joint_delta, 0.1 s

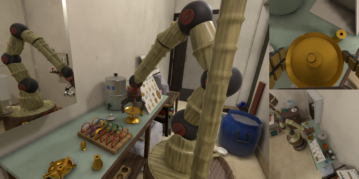R joints 23 -24 43 119 -44 22 71, 412 -243 80, 28 -40 -87, -83 -56 0, 124. Torso joints 32. Base. Camera 8 547 501, 42 -86 -29, -89 -45 2

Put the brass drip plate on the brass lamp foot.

R501491554481451480550493 B500500500
